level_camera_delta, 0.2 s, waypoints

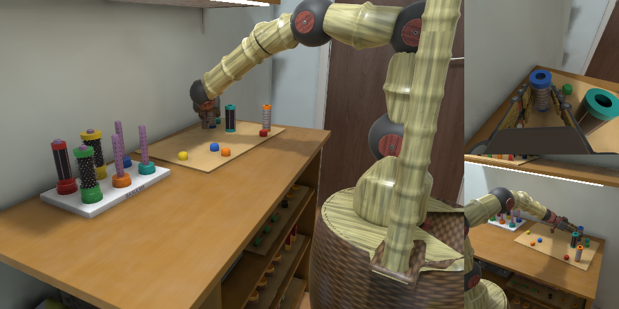R -89 327 1312, 2 47 88, 100 0 -2, 38. Camera 390, 0 36 93, 100 1 0

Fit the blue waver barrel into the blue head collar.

R498495492500499500488
